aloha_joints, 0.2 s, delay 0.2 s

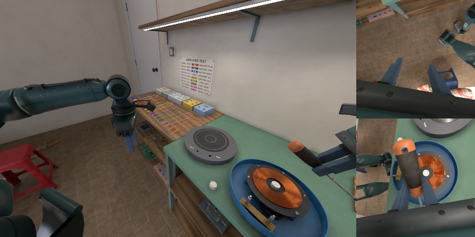R joints 77 63 -56 105 -70 92 -34, 436 -241 212, 4 47 -88, 98 -20 -7, 26. L joints 122 71 -110 120 103 -94 -12, 369 311 176, 0 1 -100, -86 -51 0, 55. Torso joints 329. Base. Camera 114 32 481, 80 30 -51, 35 -94 0
[2.125, 1.247, -1.924, 2.099, 1.804, -1.643, -0.213, 0.50, 1.339, 1.108, -0.979, 1.826, -1.228, 1.611, -0.588, 0.24, 0.329, 0.000, 0.000, 0.000]

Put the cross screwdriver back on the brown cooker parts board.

[2.125, 1.247, -1.924, 2.098, 1.803, -1.643, -0.213, 0.50, 1.305, 1.235, -1.003, 1.657, -1.358, 1.732, -0.783, 0.00, 0.329, 0.000, 0.000, 0.000]
